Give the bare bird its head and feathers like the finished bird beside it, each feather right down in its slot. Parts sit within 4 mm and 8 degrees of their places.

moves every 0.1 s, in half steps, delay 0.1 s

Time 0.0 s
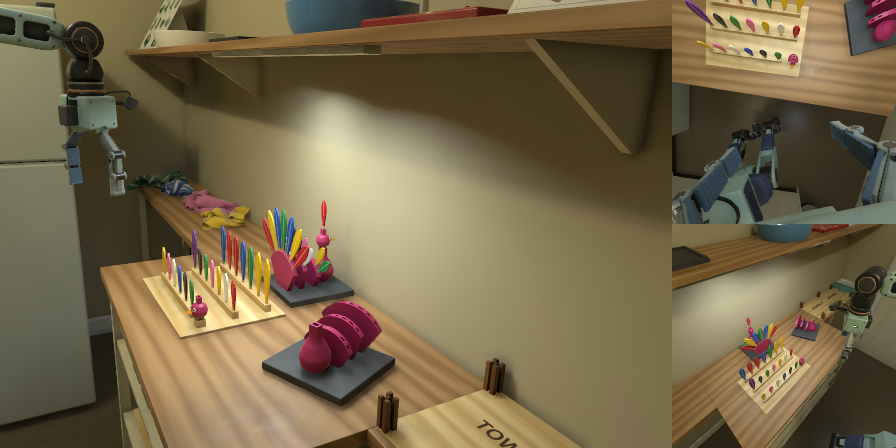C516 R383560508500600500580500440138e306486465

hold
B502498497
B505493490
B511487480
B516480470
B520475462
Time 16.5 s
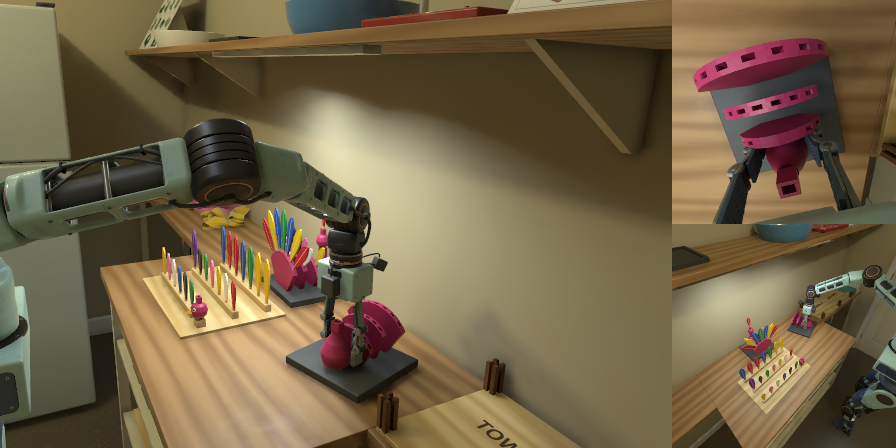C516 R508633488501600500573499431061e463530420

R490490501501500503527
R487482501499500504500
R488464500
R496452499
R497432493
R495416492
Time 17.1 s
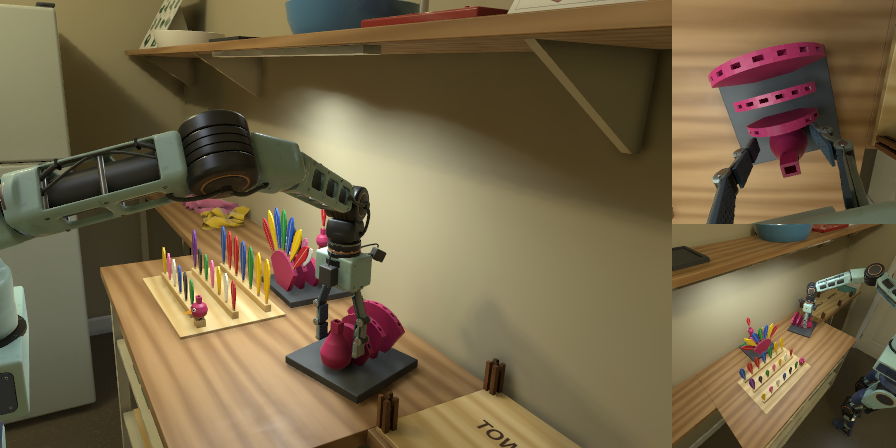C516 R506626488499600500572500431088e463526419

R495408492e480448490
R492418497499500502460
R468438512499502502460
R441456528500508500460
R431474536500522500460
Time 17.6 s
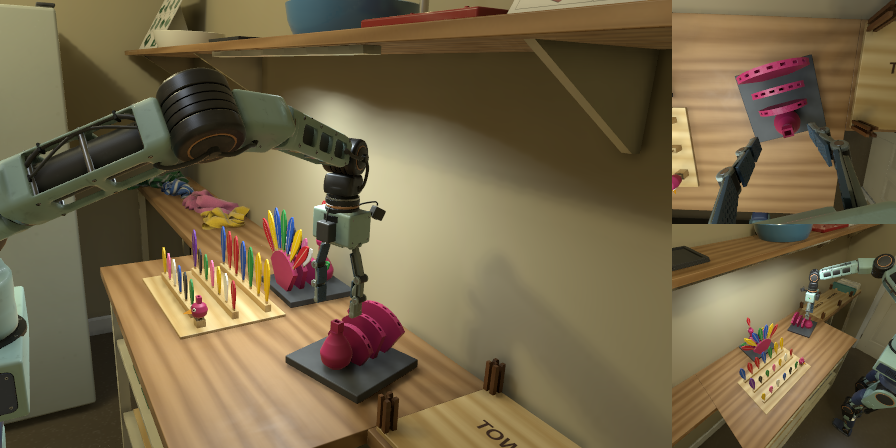C516 R503605488499600500572501431075e458514417

R433486537499532502464
R439492532499536502500
R443494529499538502500
R448494528500538500500
R452496526500538500500
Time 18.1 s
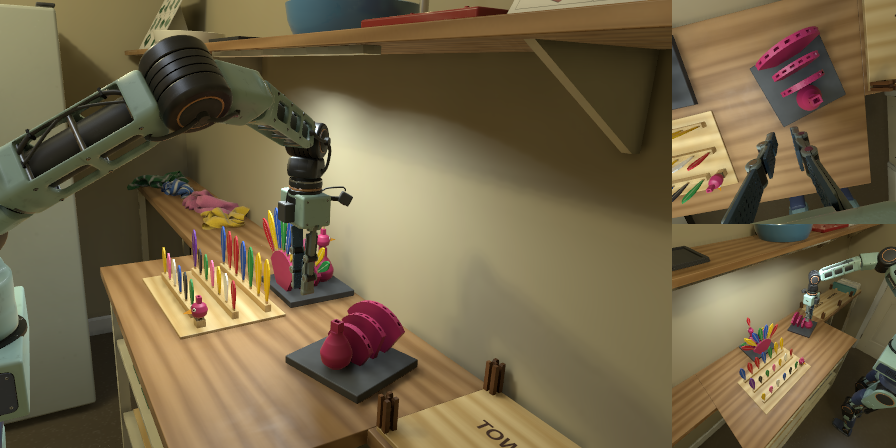C516 R486601497499600500550500413026e453505421

R452496526500538500500e491490513
R453496524499538502500e495496511
R456498524499538502500
R457498522500538500500
R457496522500538500500e493496510
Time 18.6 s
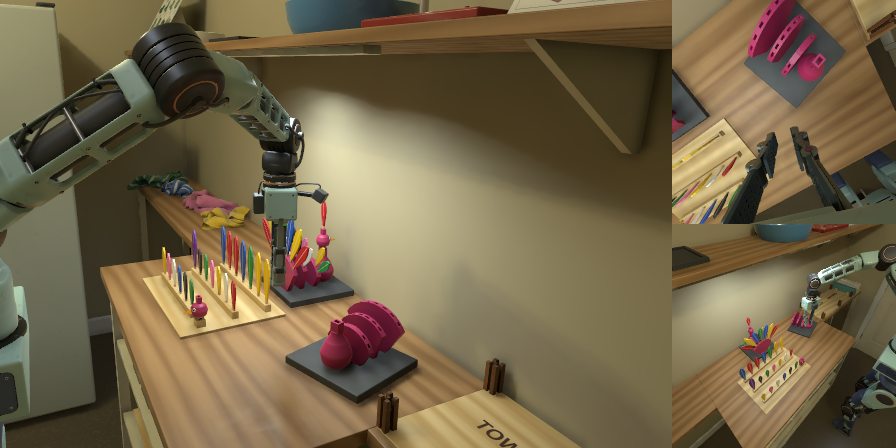C516 R473600505499600500516500401026e449501426

R457496522500538500500e498502511
R460498521499538502500
R459498523500538500500e494494517
R457498522500538500500e498500513
R458498520500538500500
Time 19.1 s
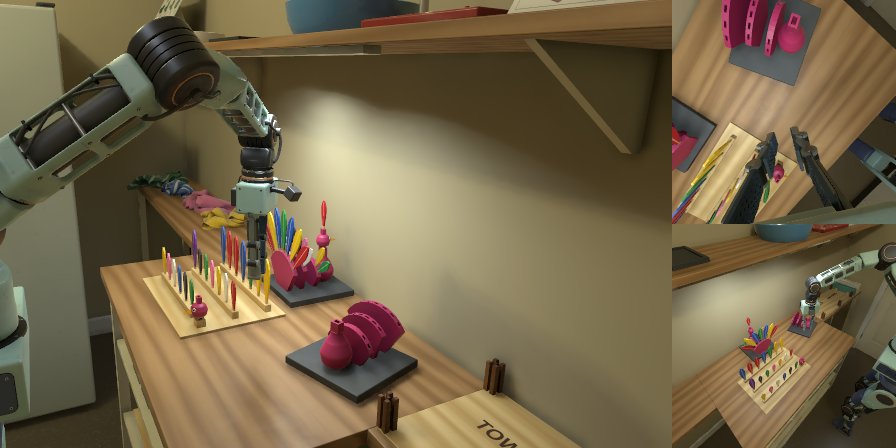C516 R461599511499600500480500402026e447500430

R457498522500538500500e490496520
R455498525500538500500e496504517
R456500524499538502500e499506521
R455500525499538502500e505514518
R451500528500538500500e522538514
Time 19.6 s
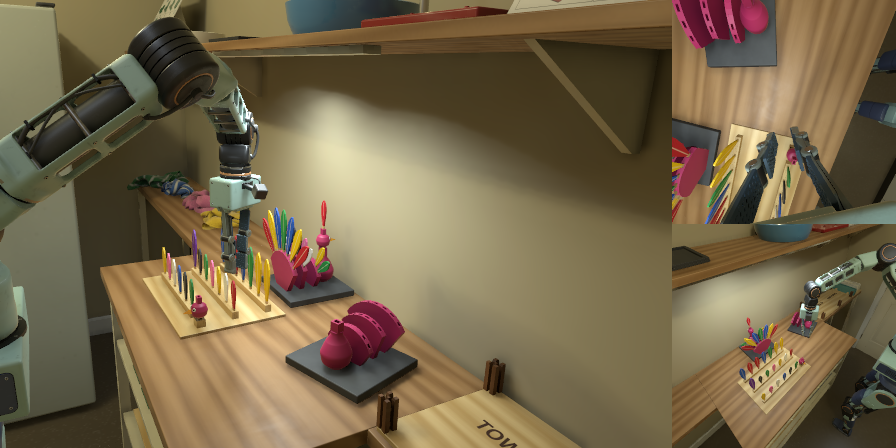C516 R450599517499600500447499415026e446500435

R449502527500536500500e542568513
R452502526500534500500e557604511
R465500520502530501500e553616513
R485500509e530572505
R497500501500506500500e511526502
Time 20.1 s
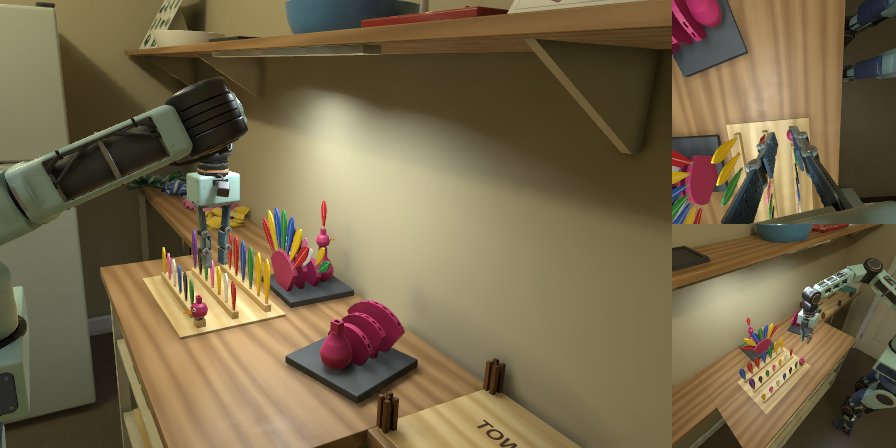C516 R437599524499600500423499436026e456520439

hold
R499500502
hold
R500500500500498500500
R501496496
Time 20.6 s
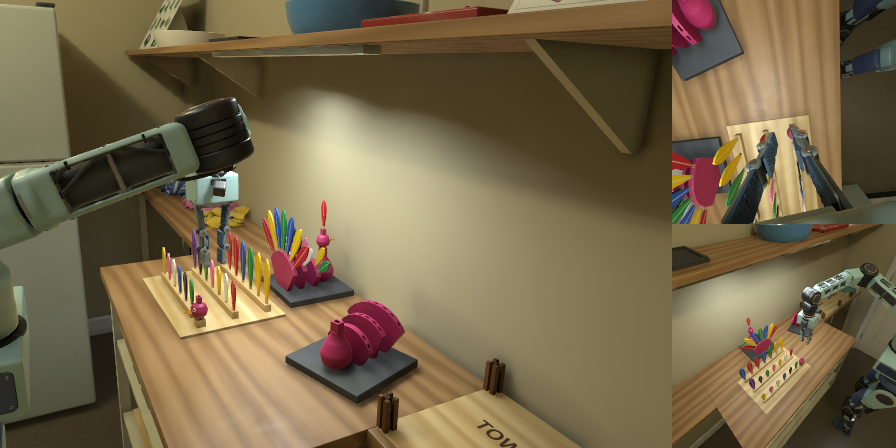C516 R437599525499600500421499438026e457523439

R502492489499498497500
R501486484500496493500
R503480478499492490500
R504474472498490489500
R505472463495490485500
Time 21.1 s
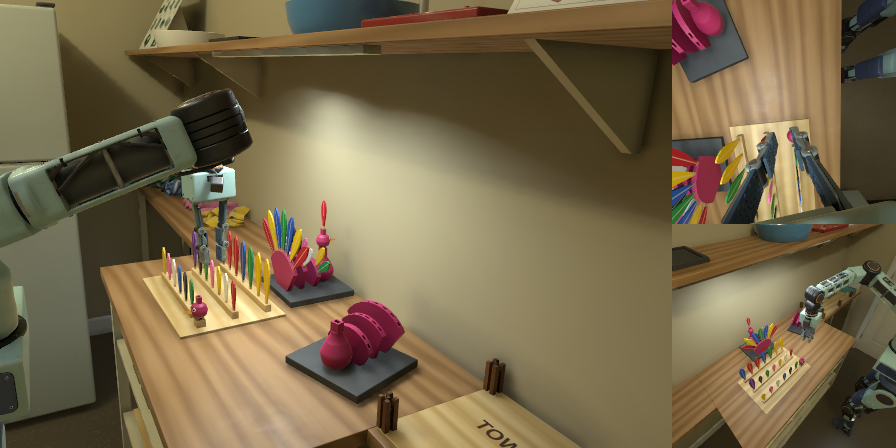C516 R437596521503600500424503435026e457520437

R505468456495488482500
R505464448494486480500e488462471
R509462442493486478500
R510458444494488477500
R507454459499492480500e471442464
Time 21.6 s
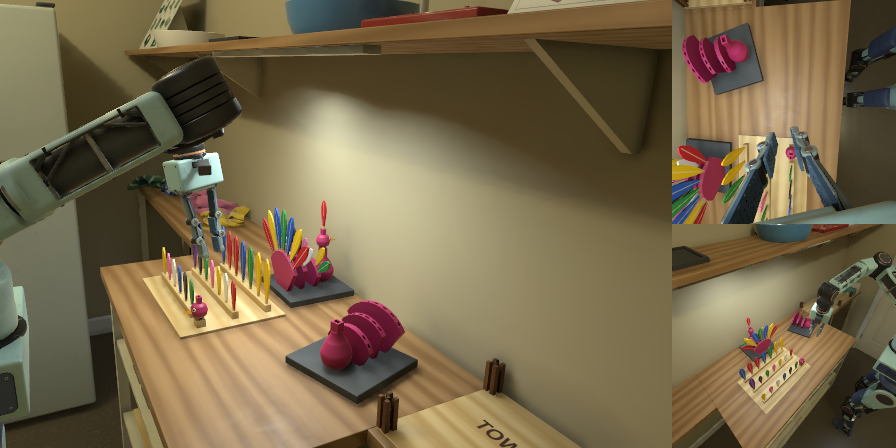C516 R438587509521598497433512427026e454509429

R504448486509498489500e463438462
R505442508517502497500e458436458
R500438519522504500500e451436458
R496434524523506501500e444436458
R494432527524504499500e435436460
